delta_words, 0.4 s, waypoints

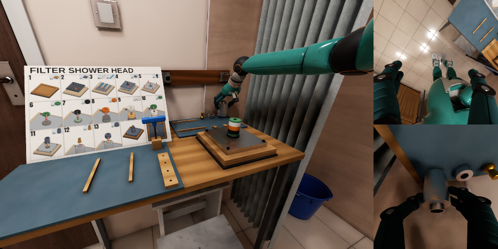R 199 175 711, -10 82 56, -99 -1 -17, 44, tips 0 -31 145, 12 31 146, -12 30 147. L -298 -138 -91, 5 100 6, 59 -7 81, 126, tips 0 75 145, 12 -74 147, -12 -74 147. Base. Head -52 22. Camera 251, 0 37 93, 100 0 0

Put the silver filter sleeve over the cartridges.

R left 15 up 60 near 139 ccw 23 close 15t500516496i500486497m500486497 L right 0 B500500500
